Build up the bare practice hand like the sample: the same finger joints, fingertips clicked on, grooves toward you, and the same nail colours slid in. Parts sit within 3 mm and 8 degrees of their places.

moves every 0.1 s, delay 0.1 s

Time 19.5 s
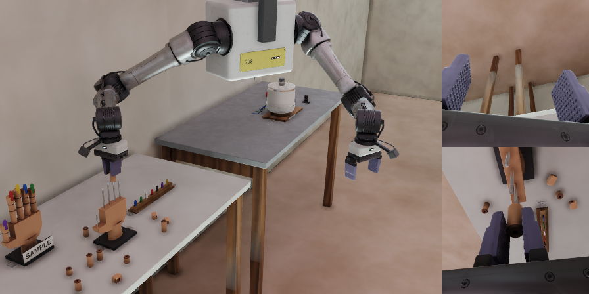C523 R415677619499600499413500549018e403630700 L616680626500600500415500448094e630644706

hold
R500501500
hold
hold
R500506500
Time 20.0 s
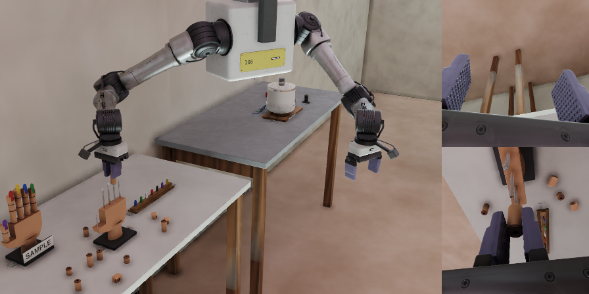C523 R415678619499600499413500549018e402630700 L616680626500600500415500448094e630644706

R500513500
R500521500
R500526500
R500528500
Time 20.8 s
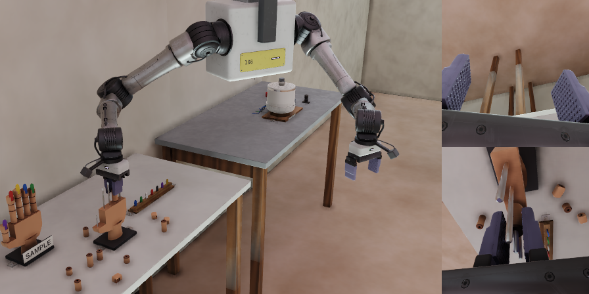C523 R415694619499600499413500549018e405635699 L616680626500600500415500448094e630644706

hold
hold
hold
hold
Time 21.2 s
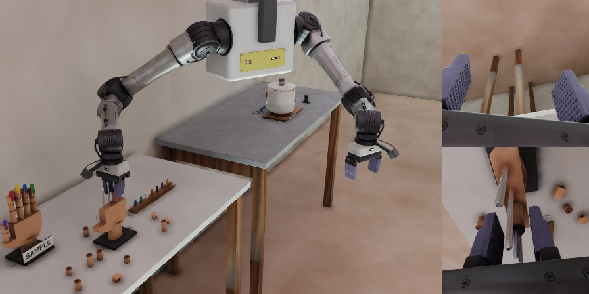C523 R415694619499600499413500549036e405635699 L616680626500600500415500448094e630644706

hold
hold
R500492500
R500483499
R498469494498503501500
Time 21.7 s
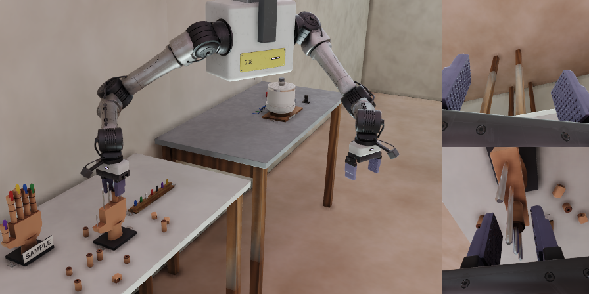C523 R415692619499600499413500549036e405635699 L616680626500600500415500448094e630644706

R497459488496507502500
R493460475494513504500
R490470463491517505500
R487488451489521508500
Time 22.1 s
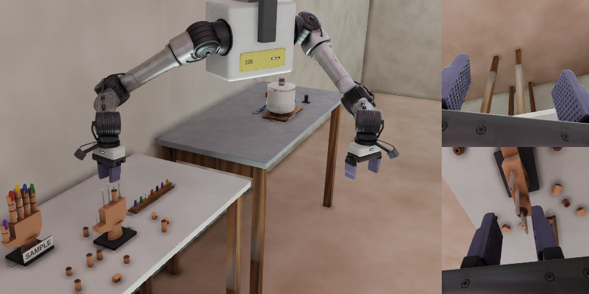C523 R412676609493599491422500563036e404631694 L616680626500600500415500448094e630644706

R486506447489523510500e509500461
R485521449489525512500
R486531454490525513500
R488541462491524513500
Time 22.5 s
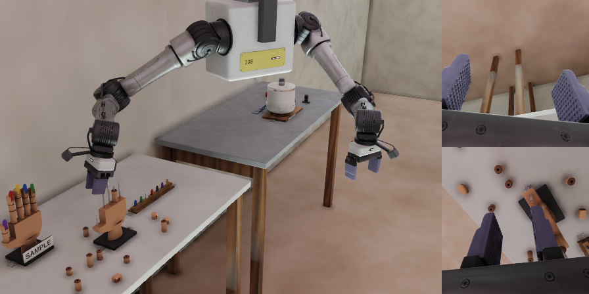C523 R405683589472595484448499585036e408633678 L616680626500600500415500448094e630644706

R490547469492523513500
R492552478494521513500
R494554485495518511500
R497554491497512507500
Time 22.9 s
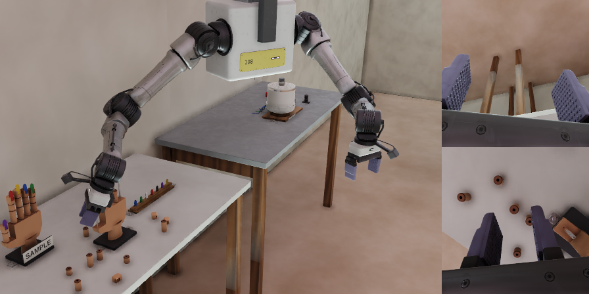C523 R400703579451587489477500597036e421642664 L616680626500600500415500448094e630644706

R500550495499505504500
R501538498500501502500
R501525500
R500512500
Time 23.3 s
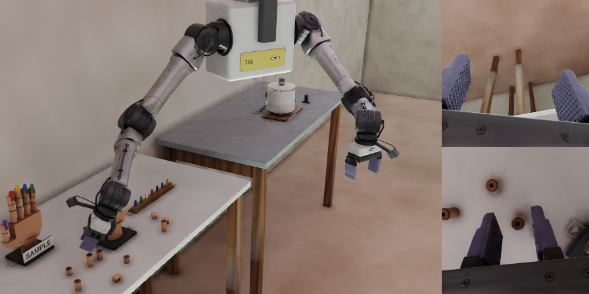C523 R400718577448585491482500598036e432648657 L616680626500600500415500448094e630644706

hold
hold
hold
R500508500
R500515499499500499464
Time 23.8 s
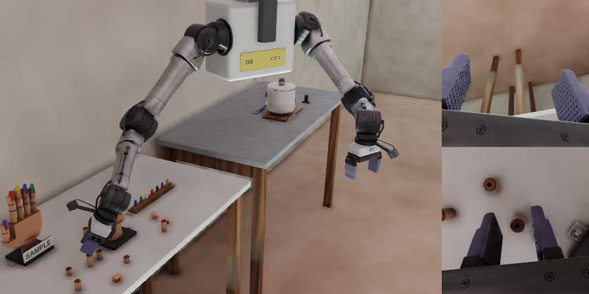C523 R400719577448585490481500598036e433648656 L616680626500600500415500448094e630644706

R500518499
R500514499500500500500
R500508500
hold
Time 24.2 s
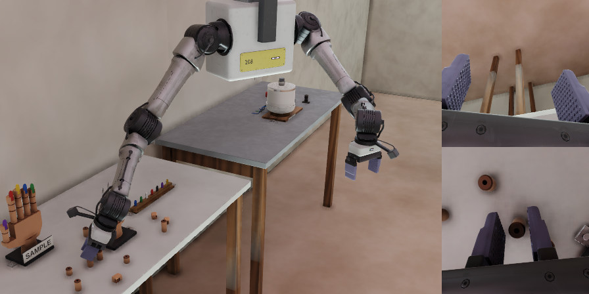C523 R399726577448585490481500598024e437649654 L616680626500600500415500448094e630644706

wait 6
R500501501
hold
hold
R500495501
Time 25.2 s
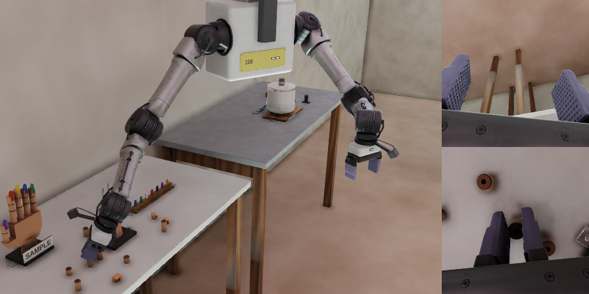C523 R400726577448585490481500598017e437650653 L616680626500600500415500448094e630644706

R500486501
R499471500
R499459500500499500500e470487515
R499451502500495500500
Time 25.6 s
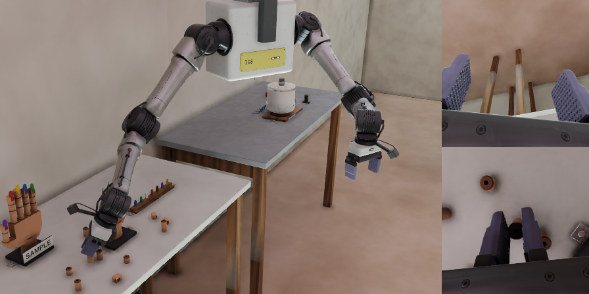C523 R400720578448585490481500598017e433649657 L616680626500600500415500448094e630644706

R500448504500489500500
R501448506500484500500
R503448508500480500500
R504448512500477500500
